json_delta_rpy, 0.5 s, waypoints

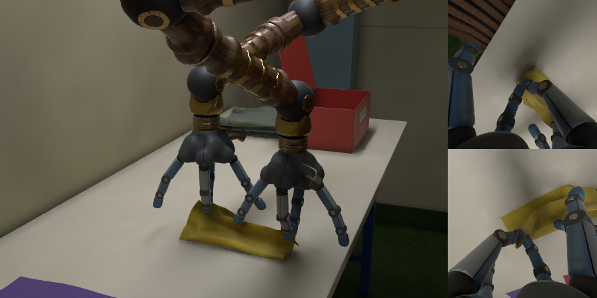R 600 -38 76, 0 0 -100, -29 96 0, 0, tips 0 -8 180, 123 0 175, 0 9 179, -116 0 177. L 394 -10 57, 0 0 -100, 9 100 0, 0, tips 0 12 182, 115 0 177, 0 -6 181, -123 0 174. Base. Camera 93 1127 589, 36 -89 -29, -93 -37 -1

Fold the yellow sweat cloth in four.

{"right": {"position": {"x": 10.0, "y": 32.0, "z": 13.6}, "rotation": {"roll": 0.2, "pitch": -0.2, "yaw": 2.6}, "thumb": {"thumb_x": 0.0, "thumb_y": 23.8, "thumb_z": -16.0}, "index": {"index_x": 6.8, "index_y": 0.0, "index_z": -4.5}, "middle": {"middle_x": 0.1, "middle_y": -32.5, "middle_z": -24.1}, "ring": {"ring_x": -0.1, "ring_y": 0.0, "ring_z": -0.1}}, "left": {"position": {"x": 6.1, "y": 18.7, "z": 10.8}, "rotation": {"roll": -0.1, "pitch": 0.1, "yaw": 2.8}, "thumb": {"thumb_x": 0.0, "thumb_y": -27.1, "thumb_z": -17.2}, "index": {"index_x": 1.0, "index_y": 0.0, "index_z": -0.2}, "middle": {"middle_x": -0.1, "middle_y": 34.7, "middle_z": -24.3}, "ring": {"ring_x": 2.7, "ring_y": 0.0, "ring_z": 1.4}}}
